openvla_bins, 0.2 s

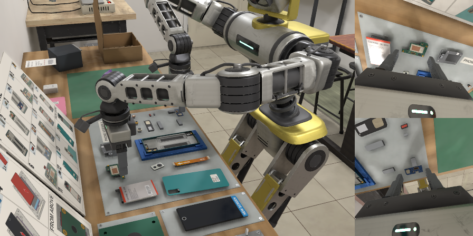R 6 -48 1211, -1 87 49, -25 -48 84, 59. L -148 110 923, 0 87 50, -34 -47 81, 76. Base. Camera 596, 0 -87 -50

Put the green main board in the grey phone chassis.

128 128 128 128 128 128 138 128 129 128 128 129 129 176 128 128 128
